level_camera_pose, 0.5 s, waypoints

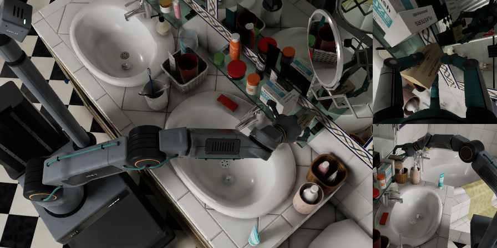R 274 1157 565, 61 56 55, 79 -43 -43, 45, tips 0 -34 146, 19 11 143, -30 18 146. Camera 1471, -8 90 44, 100 9 0
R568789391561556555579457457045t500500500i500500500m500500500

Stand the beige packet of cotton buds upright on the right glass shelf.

R573795395562556555579456457030t500509498m508489497
